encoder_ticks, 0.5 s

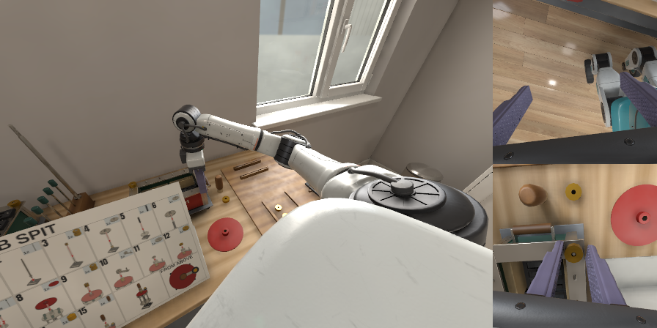R joints 62 45 -51 87 -111 106 159, 514 -309 127, 0 0 -100, -81 59 0, 33. L joints 12 127 26 129 -38 92 -135, 248 279 365, 0 0 -100, 0 -100 0, 128. Torso joints 339. Base. Head -52 38. Camera 123 -68 561, 49 -62 -61, -79 -61 0
2758,2561,1465,3042,787,3259,3856,33,2183,3497,2344,3517,1620,3093,513,128,339,0,0,2048,1455,2477

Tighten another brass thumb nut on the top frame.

2785,2575,1419,3040,813,3234,3382,33,2182,3498,2344,3516,1621,3093,512,128,338,0,0,2048,1456,2477
